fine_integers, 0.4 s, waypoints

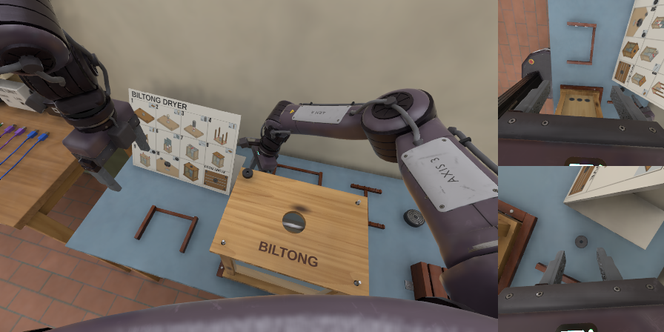R 580 -53 71, -7 33 -94, 98 19 -1, 48. L 415 219 375, -1 0 -100, 94 -35 0, 94. Base. Head -4 54. Camera 130 -4 744, 58 -4 -81, -7 -100 0
58020,-5340,7109,-18214,-21977,-3059,4782,41506,21943,37470,-25773,-17962,104,9363,0,0,0,-683,9422

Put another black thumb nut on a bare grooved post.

57674,-3188,1546,-18200,-22020,-3192,4782,41505,21988,37485,-25765,-17954,97,9363,-6,10,3,-679,9425
